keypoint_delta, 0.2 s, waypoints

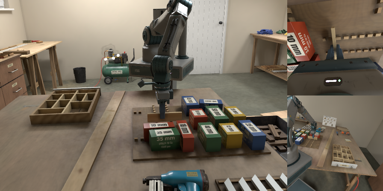R 67 428 942, 0 100 0, -5 0 100, 8. Base. Camera 485, -1 34 94, 100 3 0

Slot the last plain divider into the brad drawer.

R489459503502500508501500492 B500500500
